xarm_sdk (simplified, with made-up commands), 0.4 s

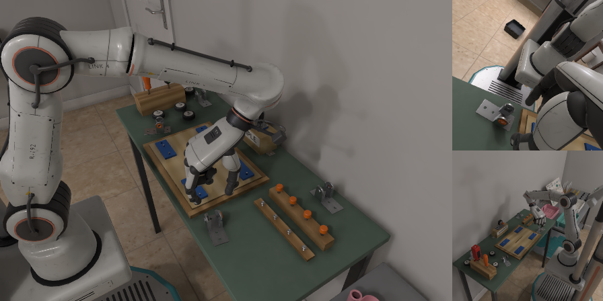R 426 -128 93, 0 1 -100, -98 19 1, 39, tips 21 25 177, 22 108 178, 9 62 106, -14 57 94, -31 56 84. Base. Camera 185 -621 665, 39 68 -62, 85 -52 -3
arm.set_servo_cartesian([426.0, -128.2, 92.5, 179.7, 0.4, -101.0])
arm.set_gripper_position(241)
arm.move_thumb(21.5, 24.7, 176.6)
arm.move_index(21.7, 107.6, 177.8)
arm.move_middle(8.9, 61.8, 105.6)
arm.move_ring(-13.9, 57.3, 93.9)
arm.move_little(-30.6, 55.6, 84.3)
base.move(0.0, 0.0, 0.0)

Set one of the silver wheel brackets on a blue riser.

arm.set_servo_cartesian([426.4, -138.5, 94.0, 179.6, 0.3, -101.0])
arm.set_gripper_position(242)
arm.move_thumb(21.5, 24.9, 176.7)
arm.move_index(21.7, 107.6, 178.0)
arm.move_middle(8.4, 61.9, 105.3)
arm.move_ring(-14.0, 57.3, 93.8)
arm.move_little(-29.6, 55.7, 84.4)
base.move(-0.1, 0.0, 0.0)
